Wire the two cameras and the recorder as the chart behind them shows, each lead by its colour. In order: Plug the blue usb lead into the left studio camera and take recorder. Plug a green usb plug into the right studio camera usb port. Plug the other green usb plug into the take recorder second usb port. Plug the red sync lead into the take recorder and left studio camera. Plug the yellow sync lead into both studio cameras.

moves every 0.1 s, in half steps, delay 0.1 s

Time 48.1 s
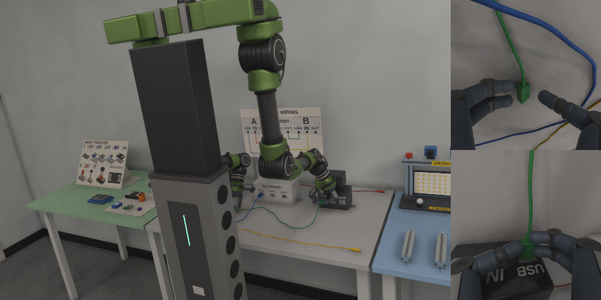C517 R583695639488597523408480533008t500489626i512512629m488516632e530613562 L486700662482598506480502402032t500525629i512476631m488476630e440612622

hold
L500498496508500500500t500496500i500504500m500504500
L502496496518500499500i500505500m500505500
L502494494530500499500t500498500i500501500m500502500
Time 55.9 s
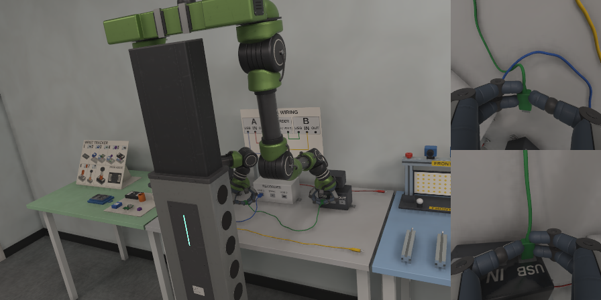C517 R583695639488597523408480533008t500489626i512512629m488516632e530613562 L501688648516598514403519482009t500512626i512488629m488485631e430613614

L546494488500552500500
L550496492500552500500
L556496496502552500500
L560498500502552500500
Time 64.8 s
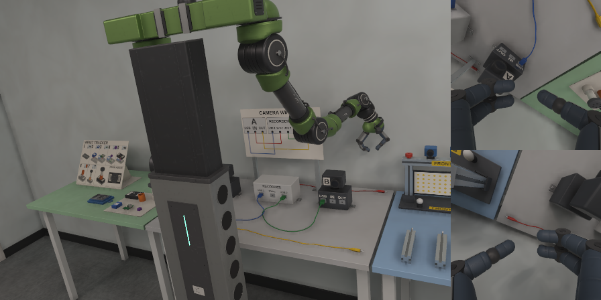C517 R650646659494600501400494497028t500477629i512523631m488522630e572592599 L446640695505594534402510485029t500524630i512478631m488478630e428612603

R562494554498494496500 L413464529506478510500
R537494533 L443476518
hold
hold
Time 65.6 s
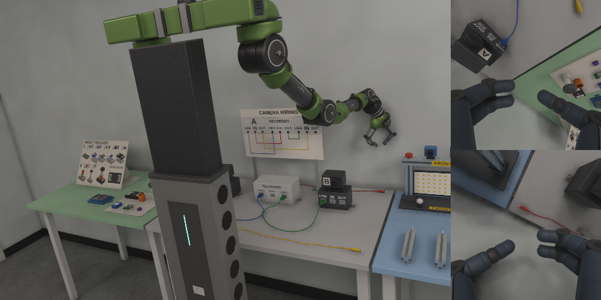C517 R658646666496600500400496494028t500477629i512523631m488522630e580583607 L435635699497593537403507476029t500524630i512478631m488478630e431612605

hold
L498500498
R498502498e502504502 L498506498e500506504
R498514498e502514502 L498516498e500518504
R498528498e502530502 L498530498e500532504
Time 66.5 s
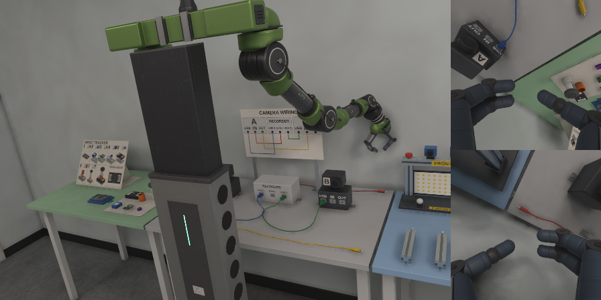C517 R658655666495600500400495494028t500477629i512523631m488522630e580591607 L435644699497593537403507476029t500524630i512478631m488478630e431620605

R498562498e502556502 L498564498e500558502
R498558498e502556502 L498560498e500558504
R498558498e502556502 L500558498e500560504
R498558498e502556502 L500558498e500560504
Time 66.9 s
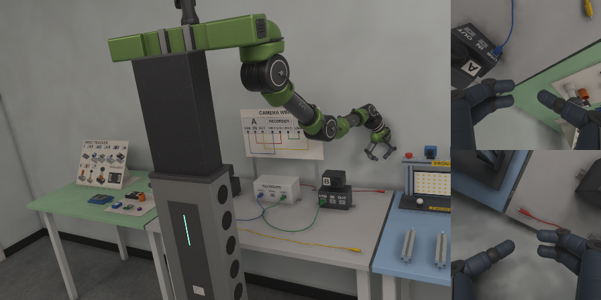C517 R658664666496600500400496494028t500477629i512523631m488522630e580598607 L435653699497593537403507476029t500524630i512478631m488478630e431627604

R498558498e502556502 L500560500e500560504
R498554498e502556502 L498556500e502560506
R498556498e502556502 L498558500e502560504
R498554498e502556502 L498556498e502560504
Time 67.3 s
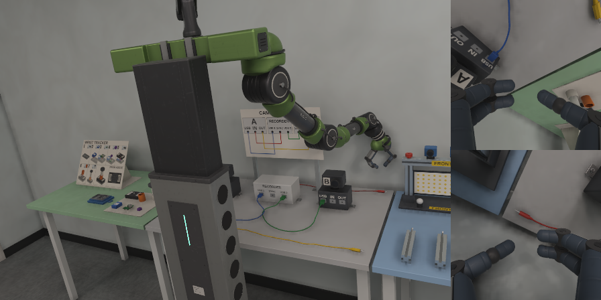C517 R658673666496600500400496494028t500477629i512523631m488522630e580607607 L435662699497593537403507476029t500524630i512478631m488478630e431636604

R498556498e502556502 L498556498e500560504
R498556500e502556502 L498558498e500560504
R498558500e502556502 L498558498e500560504
R498556500e502558502 L498558498e500560504
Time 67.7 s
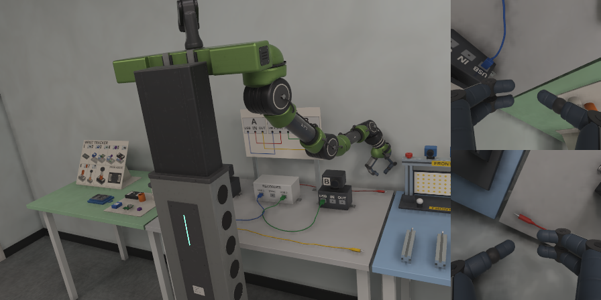C517 R658683666496600500400496494028t500477629i512523631m488522630e580618607 L435672699497593537403507476029t500524630i512478631m488478630e431648604

R498548498e500558500 L498550498e502560508
R498536498e500552500 L498538498e502552508
L498522500
hold
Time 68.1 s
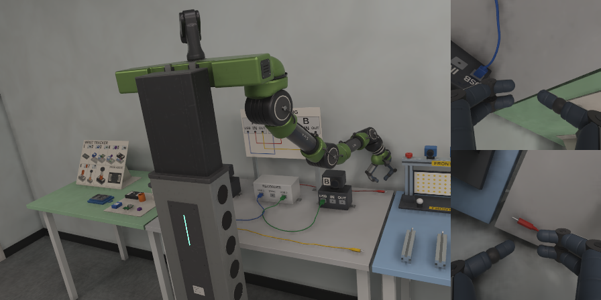C517 R658690666496600500400496494028t500477629i512523631m488522630e580627607 L435679699497593537403507476029t500524630i512478631m488478630e431656605

hold
L500502498
hold
hold
hold
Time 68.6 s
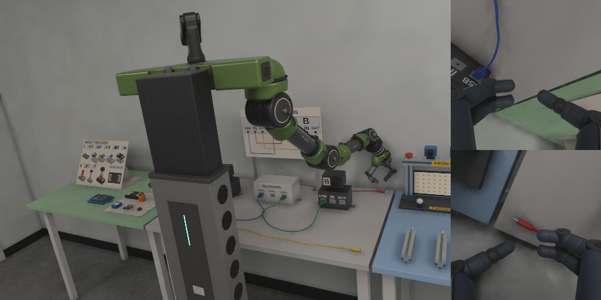C517 R658690666496600500400496494028t500477629i512523631m488522630e580627607 L435680699497593537403507476029t500524630i512478631m488478630e431657605

R498518494t500497500i500502500m500503500
R498534490t500494500i500505500m500506500
R498548488500502500500i500505500
R498550488
R498546490
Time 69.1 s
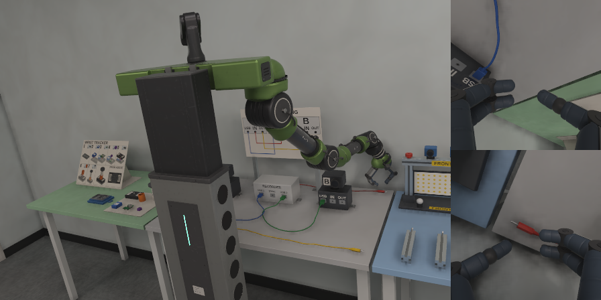C517 R658694666495600500400495494037t500472630i512526631m488526630e580628606 L435680699497593537403507476029t500524630i512478631m488478630e431657605

R498540492
R498536496
R498530498
R498520498
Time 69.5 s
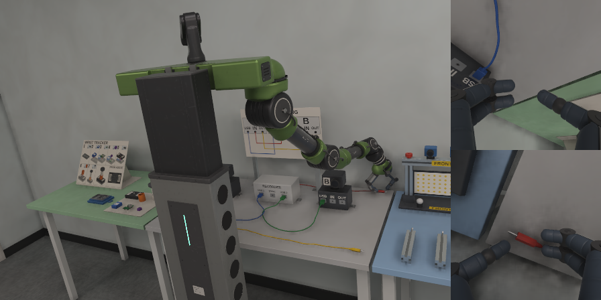C517 R658702665495600500400495495040t500471630i512528631m488528630e581627607 L435680699497593537403507476029t500524630i512478631m488478630e431657605

R498510498
hold
hold
Rm500500501
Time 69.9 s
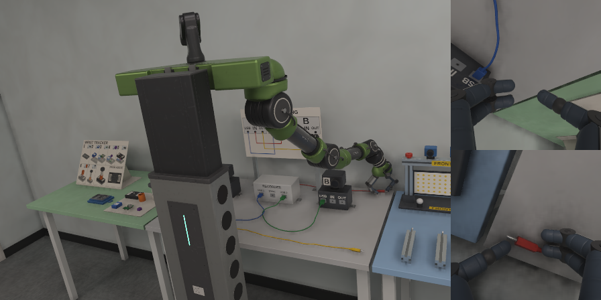C517 R658703665496600500400496495039t500472628i512528631m488528630e581626607 L435680699497593537403507476029t500524630i512478631m488478630e431657605

Rt500498502
Rt500502502i500496500
Rt500503501i500495500
Rt500504501i500495500
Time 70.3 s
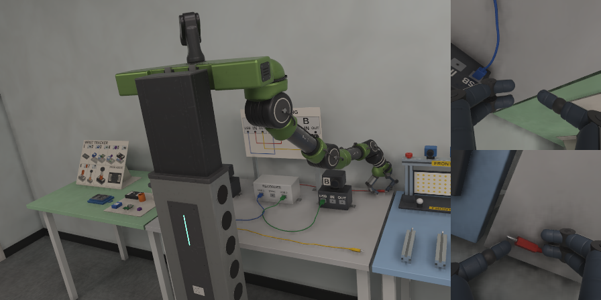C517 R658703665497600500400497495038t500472629i512527631m488528631e581626607 L435680699497593537403507476029t500524630i512478631m488478630e431657605

Rt500504501i500495500
Rt500504501i500495500
Rt500504501i500495500
Rt500504501i500495500
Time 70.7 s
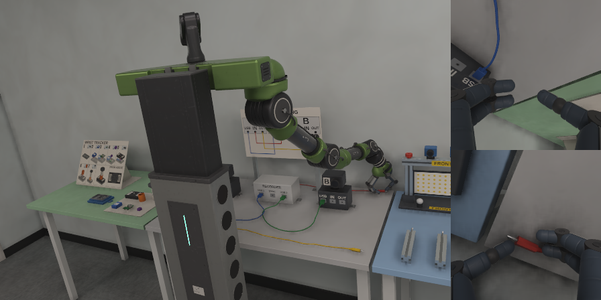C517 R658703665497600500400497495029t500478629i512520631m488528631e581626607 L435680699497593537403507476029t500524630i512478631m488478630e431657605

Rt500504501i500495500
Rt500504501i500495500
Rt500503501i500495500
Rt500503501i500495500
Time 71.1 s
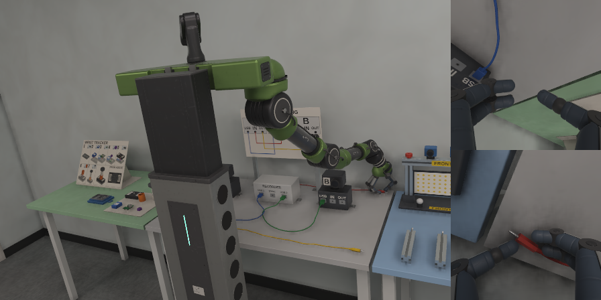C517 R658703665496600500400496495021t500483628i512514631m488528631e581626607 L435680699497593537403507476029t500524630i512478631m488478630e431657605

Rt500503502i500495500
Rt500503502i500495500
Rt500499500i500499499m500498499
Rt500501498i500497497m500496498
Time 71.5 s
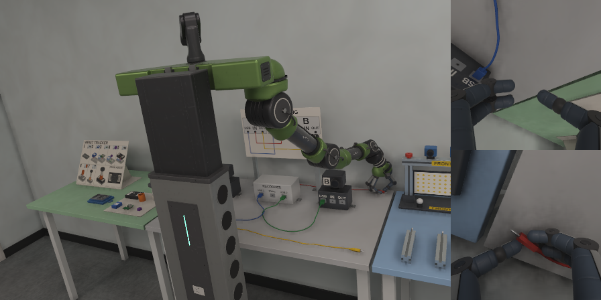C517 R658703665496600500400496495016t500486629i512511632m488528631e581626607 L435680699497593537403507476029t500524630i512478631m488478630e431657605

Rt500504497i500495496m500494498
hold
Ri500496498m500496499
Rt500503500i500495499
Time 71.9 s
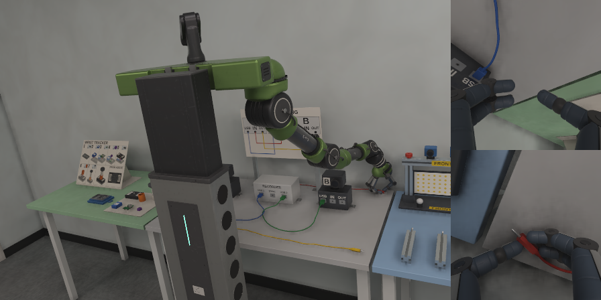C517 R658704665496600500400496495011t500488626i512509630m488523629e581626607 L435680699497593537403507476029t500524630i512478631m488478630e431657605

Rt500503500
Ri500495498m500498500
Rt500504499i500494498
hold
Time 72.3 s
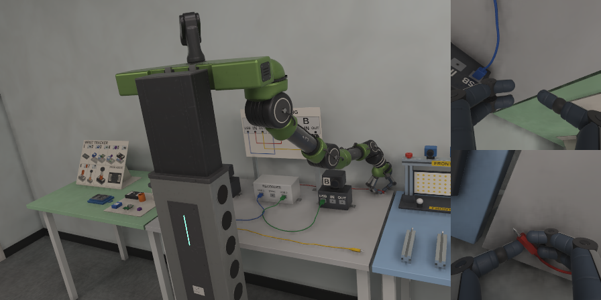C517 R658704665496600500400496495010t500488627i512509630m488521629e581626607 L435680699497593537403507476029t500524630i512478631m488478630e431657605

hold
hold
hold
R498492498
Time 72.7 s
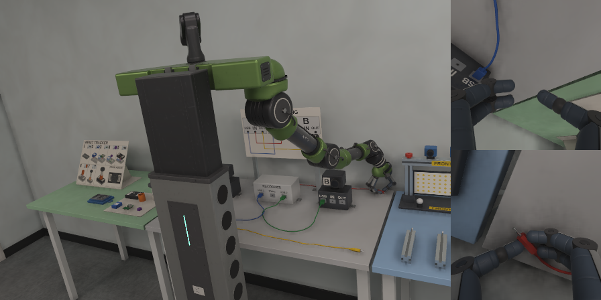C517 R658704665496600500400496495009t500489627i512509630m488521629e581626607 L435680699497593537403507476029t500524630i512478631m488478630e431657605

R498480498
R500464496
R502448496i500493496m500498499
R504430492
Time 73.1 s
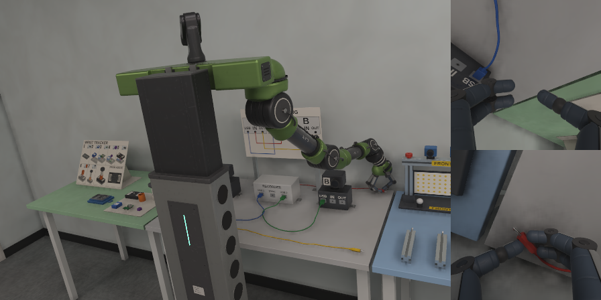C517 R658700664496600500400496495009t500489627i512509631m488521629e580628606 L435680699497593537403507476029t500524630i512478631m488478630e431657605

R504414490
R504398488500500498500
R501388484498498498500
R497376480498496496500
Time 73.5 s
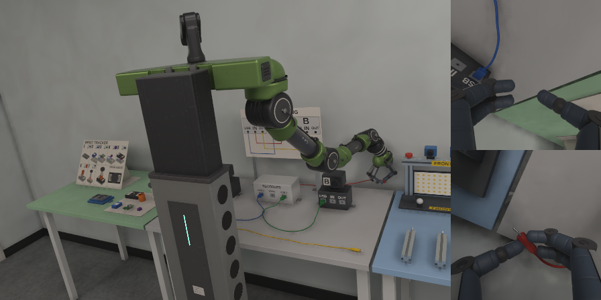C517 R659686663496600500400496495009t500489628i512509631m488521629e579630604 L435680699497593537403507476029t500524630i512478631m488478630e431657605

R493364476496494494500
R491354476496494494500
R491348474494494494500
R497348474494496494500
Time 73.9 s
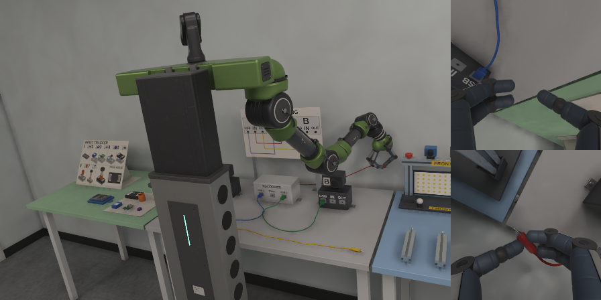C517 R658664659500600498400500492009t500489628i512509631m488521629e578631604 L435680699497593537403507476029t500524630i512478631m488478630e431657605

R505348474496496496500
R515350471498498496500
R523350471
R531352471
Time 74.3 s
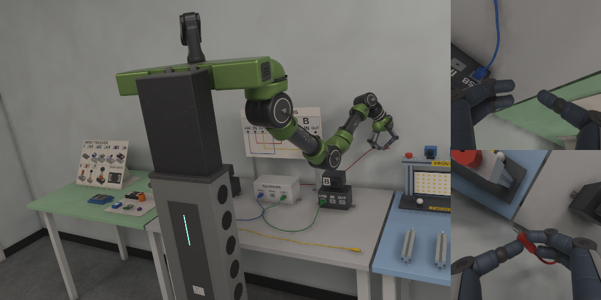C517 R660641655502600496401502490009t500489628i512509631m488520629e583625606 L435680699497593537403507476029t500524630i512478631m488478630e431657605

R535352471
R535352471500500498500
R533350471
R527350471502500498500
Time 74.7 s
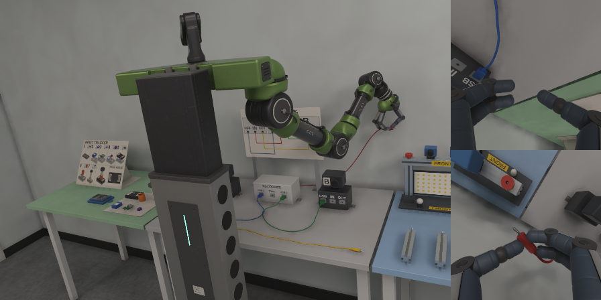C517 R666618651503600496401503490009t500489628i512509631m488520629e592614608 L435680699497593537403507476029t500524630i512478631m488478630e431657605

R521350471
R515350473502500498500t500504499i500492496m500499500
R511356474
R509374476
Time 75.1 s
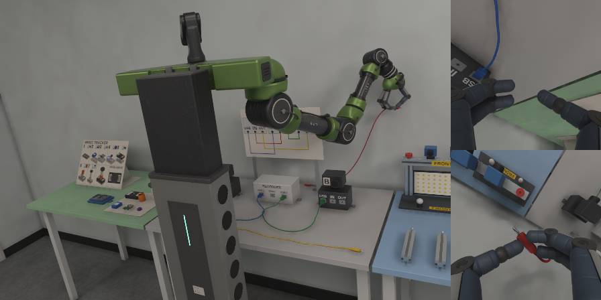C517 R669595647504600497401504490009t500488628i512509631m488521629e599600610 L435680699497593537403507476029t500524630i512478631m488478630e431657605

R505400482
R502436488
R500466492
R498486496
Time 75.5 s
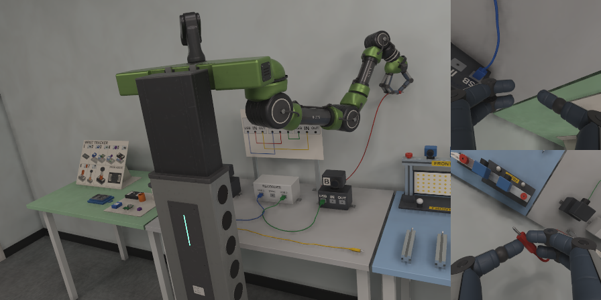C517 R670583645504600497401504490009t500488628i512509631m488521629e603592611 L435680699497593537403507476029t500524630i512478631m488478630e431657605

hold
Rt500505498m500498500
hold
hold
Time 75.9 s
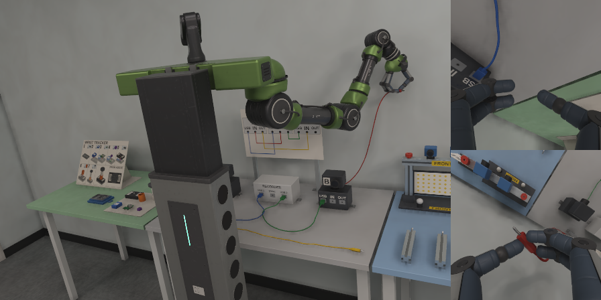C517 R670582645504600497401504490009t500489629i512509631m488520630e603591611 L435680699497593537403507476029t500524630i512478631m488478630e431657605

Rt500505497i500491495
R496496498
hold
hold
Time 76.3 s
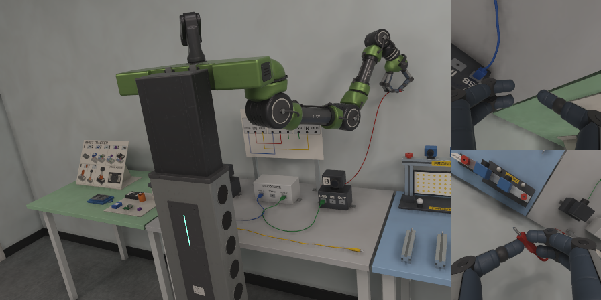C517 R670582645504600497401504490008t500489628i512509631m488520630e603591611 L435680699497593537403507476029t500524630i512478631m488478630e431657605

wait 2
R496492498 L498494498
R496482498e500486500 L498484498e502486504
R498468498e500470500 L498470500e502470504
R498452498502500498500e500454500 L498454500e502454504
